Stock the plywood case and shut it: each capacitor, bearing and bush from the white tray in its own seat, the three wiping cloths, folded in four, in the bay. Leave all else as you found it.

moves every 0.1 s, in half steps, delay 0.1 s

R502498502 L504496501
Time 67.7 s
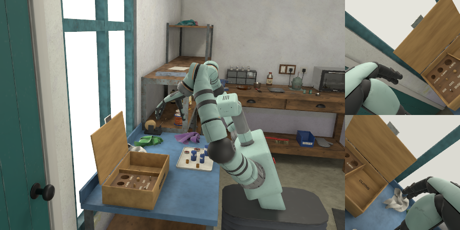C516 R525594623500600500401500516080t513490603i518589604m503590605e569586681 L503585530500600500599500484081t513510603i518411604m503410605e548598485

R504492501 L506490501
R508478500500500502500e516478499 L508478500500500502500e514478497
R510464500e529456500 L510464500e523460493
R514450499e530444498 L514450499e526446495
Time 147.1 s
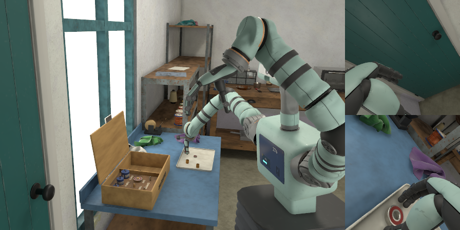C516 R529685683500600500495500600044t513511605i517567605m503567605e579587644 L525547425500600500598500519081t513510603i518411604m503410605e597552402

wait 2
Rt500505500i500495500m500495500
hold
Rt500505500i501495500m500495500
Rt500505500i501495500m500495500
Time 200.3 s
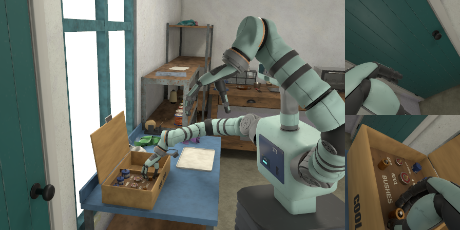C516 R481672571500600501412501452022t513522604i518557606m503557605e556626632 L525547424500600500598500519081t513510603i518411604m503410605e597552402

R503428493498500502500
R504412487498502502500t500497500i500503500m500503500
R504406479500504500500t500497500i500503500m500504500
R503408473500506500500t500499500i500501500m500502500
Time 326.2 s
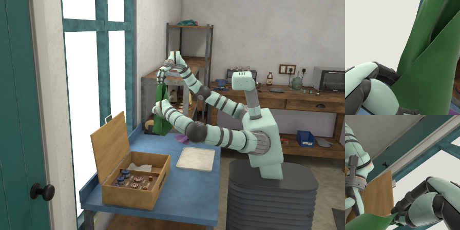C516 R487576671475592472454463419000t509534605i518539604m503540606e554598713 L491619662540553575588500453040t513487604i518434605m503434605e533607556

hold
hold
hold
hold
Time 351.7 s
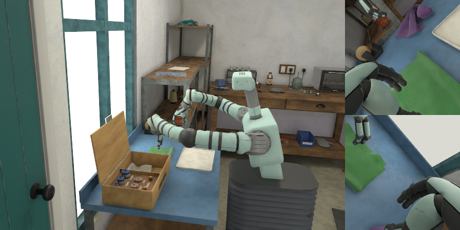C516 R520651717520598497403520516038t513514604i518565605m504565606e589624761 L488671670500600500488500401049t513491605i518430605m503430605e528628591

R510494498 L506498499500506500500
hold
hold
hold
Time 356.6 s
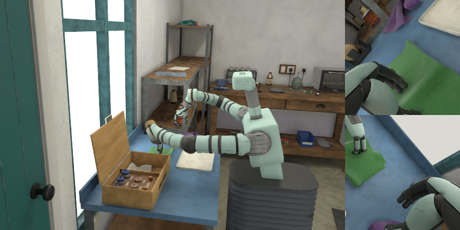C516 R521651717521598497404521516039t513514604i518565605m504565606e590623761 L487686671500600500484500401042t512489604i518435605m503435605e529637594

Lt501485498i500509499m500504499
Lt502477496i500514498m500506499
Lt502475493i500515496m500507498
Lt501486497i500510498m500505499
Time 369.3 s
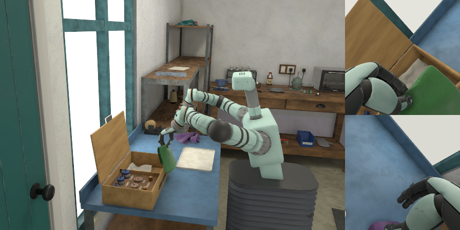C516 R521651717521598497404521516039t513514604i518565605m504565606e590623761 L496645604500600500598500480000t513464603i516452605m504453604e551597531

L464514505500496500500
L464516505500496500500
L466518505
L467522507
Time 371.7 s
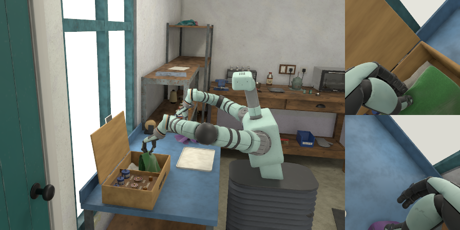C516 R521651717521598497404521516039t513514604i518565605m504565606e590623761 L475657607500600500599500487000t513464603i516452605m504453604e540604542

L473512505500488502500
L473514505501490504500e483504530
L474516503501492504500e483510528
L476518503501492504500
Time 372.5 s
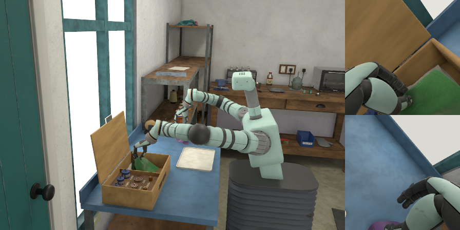C516 R521651717521598497404521516039t513514604i518565605m504565606e590623761 L463666609494600499600506500000t513464603i516452605m504453604e534609550

L486528503500498512500
L486528501500500512500
L488530500501502514500
L488530502500502518500
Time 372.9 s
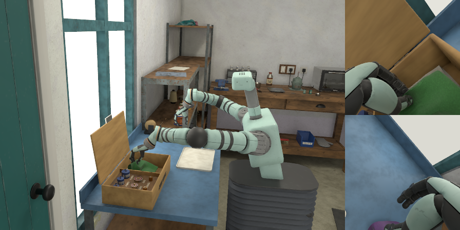C516 R521651717521598497404521516039t513514604i518565605m504565606e590623761 L459673610486599500599514501000t513464603i516452605m504453604e533614551

L490528502500502518500
L492522502501502516500
L496516501501502514500
L498510500500502510500
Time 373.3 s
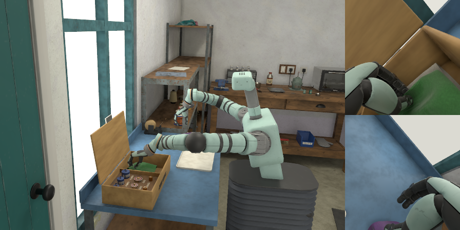C516 R521651717521598497404521516039t513514604i518565605m504565606e590623761 L456679610474597500597526499000t513464603i516452605m504453604e532619551

L500504500
hold
hold
Lt502482492
L502498498t501489496i501509497m500502499
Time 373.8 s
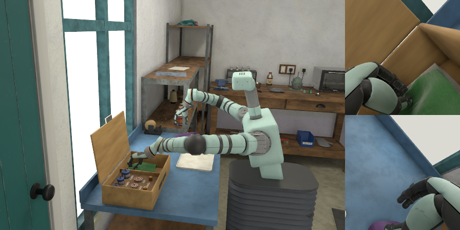C516 R521651717521598497404521516039t513514604i518565605m504565606e590623761 L456680610471596500596529498000t513464603i516452605m504453604e532620551

Lt500504500i502498499m500494500
Lt499515502i502490501m500489501
Lt499517502i501489501m500489501
hold
Lt500506500m500497500
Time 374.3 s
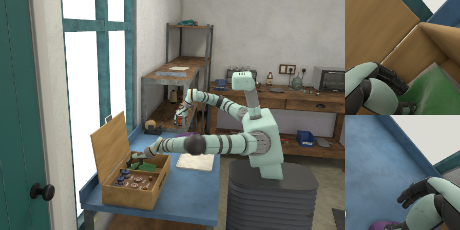C516 R521651717521598497404521516039t513514604i518565605m504565606e590623761 L456681610471596500596529498024t513478605i518442606m504441605e532620551

Lt500502500i500499500
hold
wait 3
L502480500500502502500e501486504
L504458499t500501500e504474499
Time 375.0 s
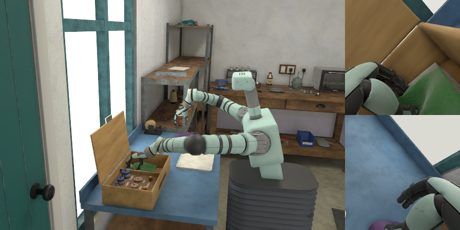C516 R521651717521598497404521516039t513514604i518565605m504565606e590623761 L456680610471596500596529498027t513480605i518441606m504441605e532619551

L508438498500506498500
L512428498499512496500t500502500i500498500m500499500
L518422498499516496500
L526424499501518496500t500502500m500498500
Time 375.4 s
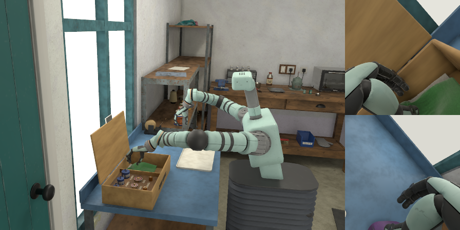C516 R521651717521598497404521516039t513514604i518565605m504565606e590623761 L457667610472596502596528492029t513481605i518440606m504440605e535611547

L536430499501522496500t500502500i500498500m500498500
L545438501499524496500t500502500m500498500
L554444504499526496500t500502500i500498499m500498500
L558448505499526496500t500502500m500498500
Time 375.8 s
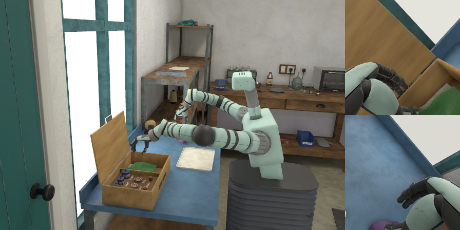C516 R521651717521598497404521516039t513514604i518565605m504565606e590623761 L466653611475597506594526476033t512483605i518438606m504438605e541604540

L560448504499526494500t500502500i500498500m500498500e528474474
L562450504499526494500t500502500i500497500m500498500e528474476
L562452504499528496500t500502500m500498500
L560454506499528496500t500502500i500498500m500498500
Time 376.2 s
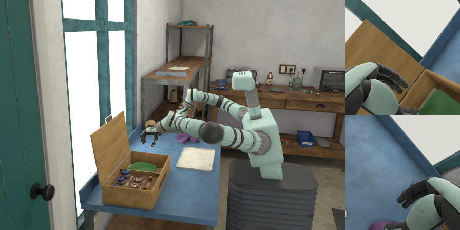C516 R521651717521598497404521516039t513514604i518565605m504565606e590623761 L479642612479597510588523457037t512485604i518435605m504436605e548599533

L558460507497528496500
L556464507497530496500t500502500i500499500m500499500
L555466508499532496500m500499500
L555466510500532498500i500499500m500499500
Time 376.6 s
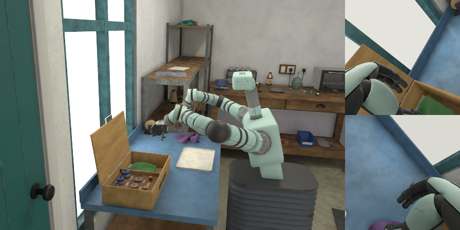C516 R521651717521598497404521516039t513514604i518565605m504565606e590623761 L491634614484598513576521439041t512487604i518434605m504434605e553597529

L555466510498532498500
L555468508497532496500t501501500i500499500m500499500
L550470506499528496500
L542474506500524498500
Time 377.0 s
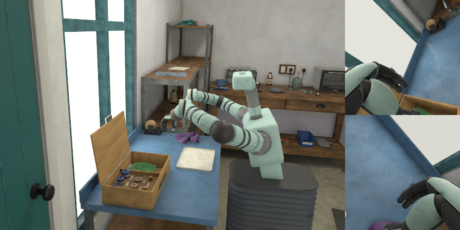C516 R521651717521598497404521516039t513514604i518565605m504565606e590623761 L503627616488598515560519422043t512488604i518433605m504433605e556597526

L532480506500518498500
L523486504500512498500
L513492502500508500500
hold
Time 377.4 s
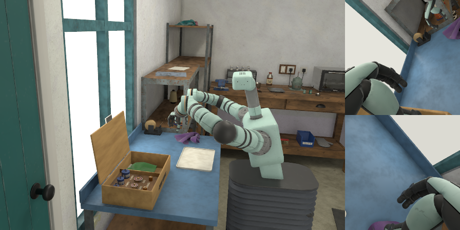C516 R521651717521598497404521516039t513514604i518565605m504565606e590623761 L509624617491598516550518416043t513488604i518433605m504433605e557596526

hold
R504502499504506501500
R506508499508512500500
R510512498510518500500
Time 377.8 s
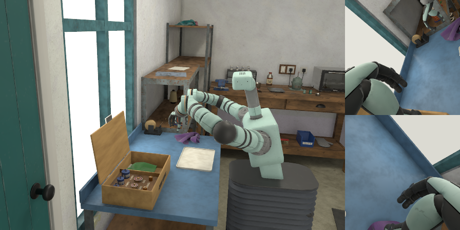C516 R522652717520598498404520520039t513514604i518565605m504565606e589623761 L509624617491598516550518415043t513488604i518433605m504433605e557596526

R512516500515522501500
R510518500516524501500
R510518498516524501500
R510518498516524501500
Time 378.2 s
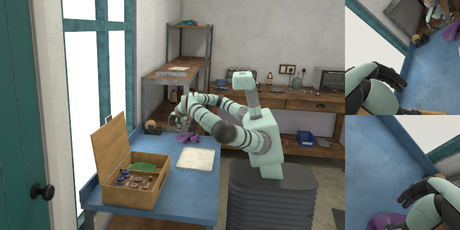C516 R523656717520598505409517537039t513514604i518565605m504565606e586621759 L509624617491598516550518415043t513488604i518433605m504433605e557596526

R512518500516524501500
R512518500516524501500 L504496499
R512518498516524501500
R510518498516524501500
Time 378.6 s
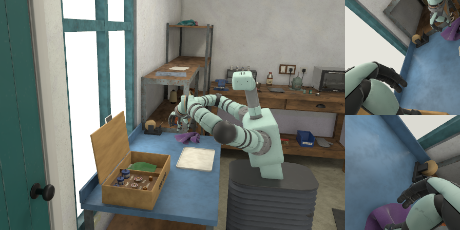C516 R525661717521597514417510555039t513514604i518565605m504565606e582618756 L509624617491598516550518415043t513488604i518433605m504433605e557596526

R510518498514524499500
R508516500514520499500 L502498500
R508514500513518502500e478478480
R508510498511514502500
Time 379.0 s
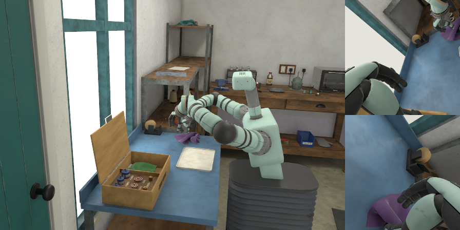C516 R527665717524595521428503569039t513514604i518565605m504565606e577614752 L509624617491598516550518415043t513488604i518433605m504433605e557596526

R506504499506510501500
R504500499
hold
hold
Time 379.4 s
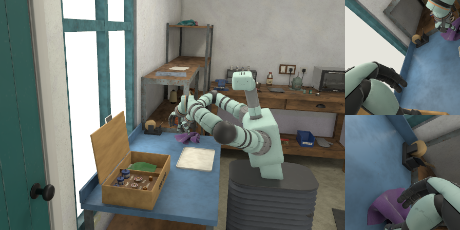C516 R528667717525594523432500573039t513514604i518565605m504565606e575612751 L509624617491598516550518415043t513488604i518433605m504433605e557597526

R508504500500502502500t500501500m500499500e500496500
R512512500t500503500i500498500m500497500e500496500 Le499496504
R516518499499504504500m500498500
R522524500498504509500t500509499i499495500m500497499
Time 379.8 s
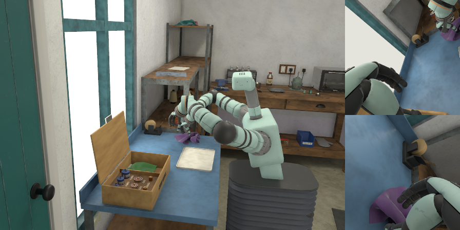C516 R529669717524594523433499574036t513515604i518564605m504564606e576612751 L509624617491598516550518415043t513488604i518433605m504433605e557596526

R525526501498504509500t500504500i500496500m500496500
R523526502498504509500i500498500m500498500
R520528500497506507500t500507498i500495499m500496499
R516526501499504506500t500503500i500496500m500496500
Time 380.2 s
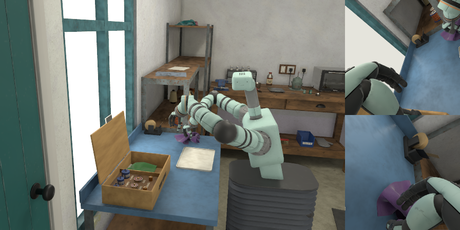C516 R534676717518596520436496577028t513520604i518560605m504560605e577615753 L509624617491598516550518415043t513488604i518433605m504433605e557596526

R511526504499502504500i500498500m500498500
R504526509498502502500t500507499i500496500m500497500
R496524513t500499500i500501500m499500500
R489518516t500505499i500496499m500497499
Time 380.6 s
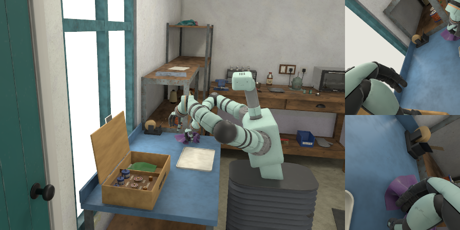C516 R535682719516597519437495578018t513526604i518556605m504557605e578619754 L509624617491598516550518415043t513488604i518433605m504433605e557596526

R487510519t499496501i500501500m500499500
R487504519
R491500514t500496501
R494498511i500501501
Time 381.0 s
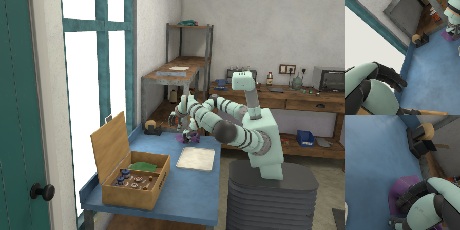C516 R532685723517597519438495578019t513524604i518556605m504556605e580621756 L509624617491598516550518415043t513488604i518433605m504433605e557596526

hold
hold
hold
R500494500
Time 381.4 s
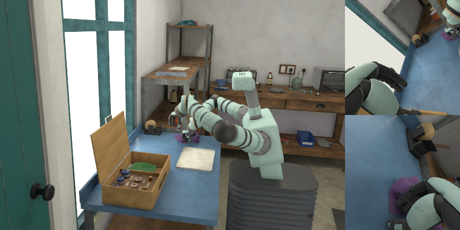C516 R531685724516597519437495578021t513522604i518557606m504556605e580621756 L509624617491598516550518415043t513488604i518433605m504433605e557596526

R498490500500500502500
R495488503
R493488504
R491492506
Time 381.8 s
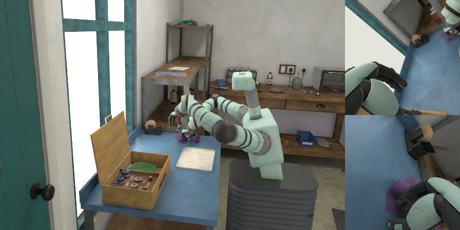C516 R530683724516597519438495578021t513522604i518557606m504556605e580620756 L509624617491598516550518415043t513488604i518433605m504433605e557596526

R491496506
R493502505
R495508503
R498506500
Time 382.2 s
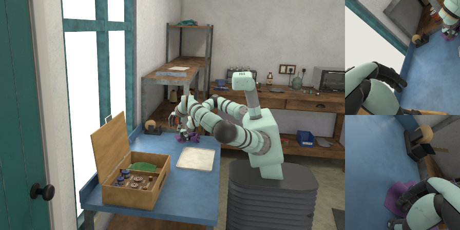C516 R527684726516597519437495578021t513522604i518557606m504556605e580621756 L509624617491598516550518415043t513488604i518433605m504433605e557596526

R500504500
hold
hold
hold
R502498500494500501500
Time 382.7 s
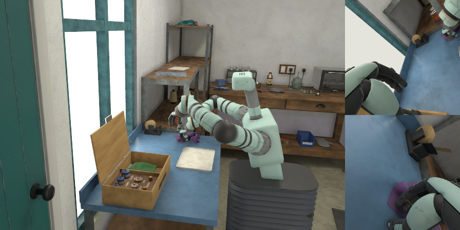C516 R527685726516597519437495578021t513522604i518557606m504556605e580622756 L509624617491598516550518415043t513488604i518433605m504433605e557596526

R502498502485498499500
R502498502481496498500
R503500504483496497500
R502500502487496498500
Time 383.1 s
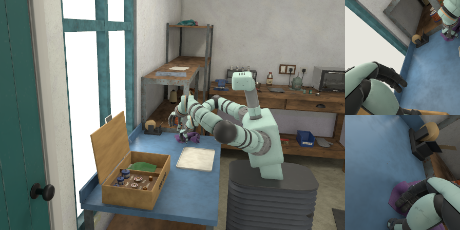C516 R527685726517598510436503577021t513522604i518556606m504556605e584622758 L509624617491598516550518415043t513488604i518433605m504433605e557596526

R502500500
R504502497
R507500493
R510500490
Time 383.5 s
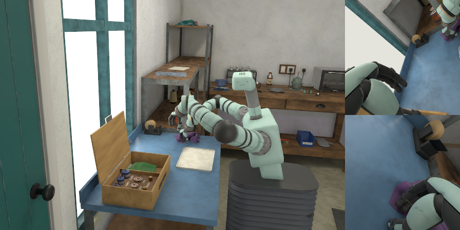C516 R528686725517598506435507576021t513522604i518557606m504556605e585623759 L509624617491598516550518415043t513488604i518433605m504433605e557596526

R512502489
R516502487
R517502484i500499499
R517502482
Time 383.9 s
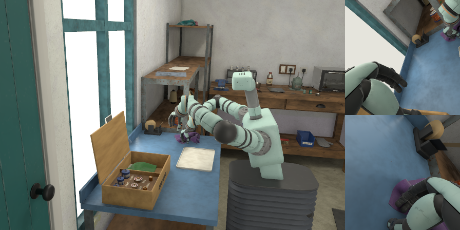C516 R530686723516598506435506576021t513522604i518557605m504556605e585622759 L509624617491598516550518415043t513488604i518433605m504433605e557596526

R517502482
R517500482
R519500482i500500501
R519500482
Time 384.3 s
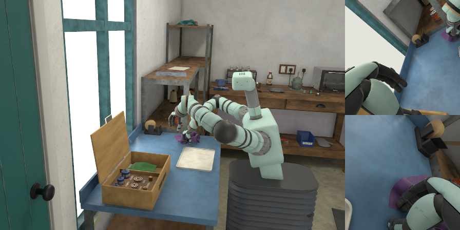C516 R533686720517598506435506576021t513522604i518556604m504556605e584622758 L509624617491598516550518415043t513488604i518433605m504433605e557596526

R517500482
R517502484
R516502487i501500500
R514502487
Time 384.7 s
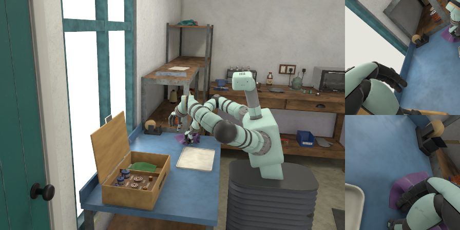C516 R536686716516598506435506576021t513522604i517556605m504556605e582621757 L509624617491598516550518415043t513488604i518433605m504433605e557596526

R512502489
R511502492
hold
hold
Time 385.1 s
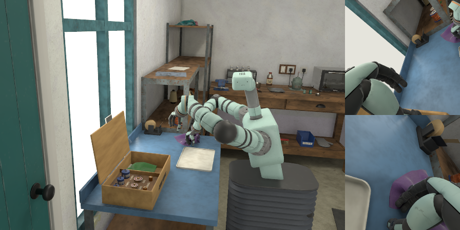C516 R538686714517598506435506576021t513522604i518556605m504556605e582621757 L509624617491598516550518415043t513488604i518433605m504433605e557596526

Ri500499501
hold
R504498499
R504492499
R502482500
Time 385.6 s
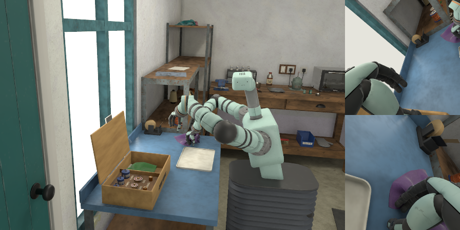C516 R538685714517598506435507576021t513522604i518556606m504556605e582620757 L509624617491598516550518415043t513488604i518433605m504433605e557596526

R500472500i500500499
R496472501502502502500
R490478502507504505500
R485484505509504506500
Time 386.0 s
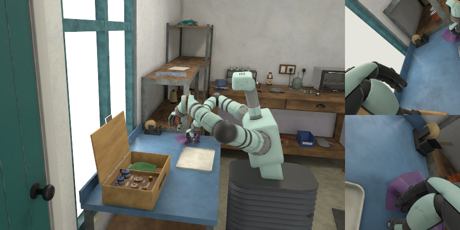C516 R537680715516598508436504577021t513522604i518555605m504556605e581617756 L509624617491598516550518415043t513488604i518433605m504433605e557596526

R481492506509504506500
R483502505509504506500
R487510507507504505500
R493516504505502503500
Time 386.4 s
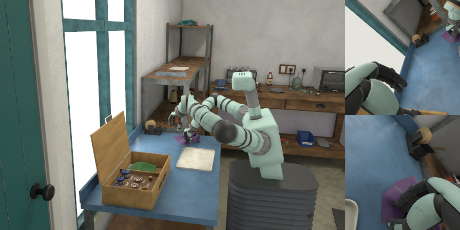C516 R532681716512598514438497579021t513522604i518556605m504556605e578618754 L509624617491598516550518415043t513488604i518433605m504433605e557596526

R498518500
R502516500
R502512500
R502508500
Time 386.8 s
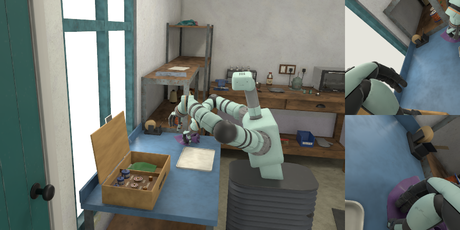C516 R532685717511598515439495579021t513522604i518556605m504556605e577620754 L509624617491598516550518415043t513488604i518433605m504433605e557596526

hold
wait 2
R502498502
R501500504
R501502506
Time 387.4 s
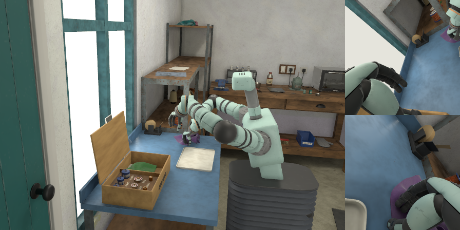C516 R532686717511598515439495579021t513522604i518556605m504556605e577621754 L509624617491598516550518415043t513488604i518433605m504433605e557596526

R501502504
R502502502
hold
Rt500501500
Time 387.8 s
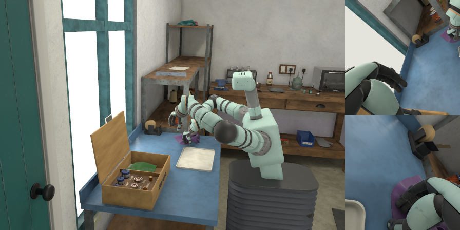C516 R532686717511598514439495579021t513522604i518556605m504556605e578621754 L509624617491598516550518415043t513488604i518433605m504433605e557596526

R502504502
hold
Rt500501500
hold
Ri499501500
hold
Rt500502500i500499500
Rt501509498i500495499m500498499
R502502502t502516496i500490498m500495499
Rt502520493i500488496m500494498
R504500501t501511496i500493498m500496499
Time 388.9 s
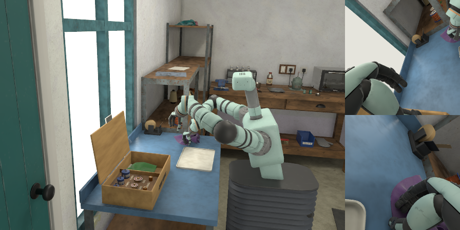C516 R531686717511598515439495579007t513532602i517550604m504553604e577622754 L509624617491598516550518415043t513488604i518433605m504433605e557596526

Rt501507497i500494498m500496499
R504498499t499489505i500505503m500502502
R502500500t499491504i500504502
R502502500t500501501i500499500m500500501
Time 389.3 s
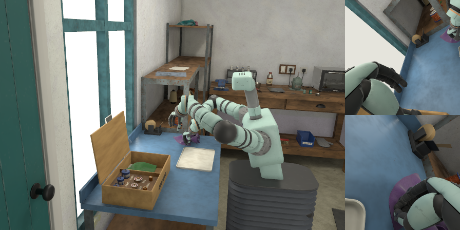C516 R532686718511598515439495579001t513534602i518547604m504550604e578621754 L509624617491598516550518415043t513488604i518433605m504433605e557596526

R502504500t499495502i500504502m500500501
Rt500496501i500504501m500501500
Rt500503499i500499500m500498499
Rt501511496i500494498m500496498
Rt502514495i500492497m500494498
